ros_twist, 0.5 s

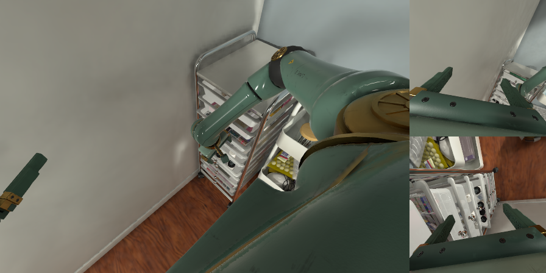R 393 -384 681, -2 -39 -92, -1 92 -39, 109. L 502 90 1041, 65 -76 -6, -76 -65 -1, 110. Camera 132 -51 1335, 44 -41 -80, -69 -72 0

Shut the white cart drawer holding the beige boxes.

right_twist: {linear: {x: -0.001, y: -0.006, z: -0.001}, angular: {x: 0.00, y: 0.00, z: 0.00}}
right_gripper: {position: 0.110}
left_twist: {linear: {x: 0.000, y: 0.000, z: 0.000}, angular: {x: 0.00, y: 0.00, z: 0.00}}
left_gripper: {position: 0.110}
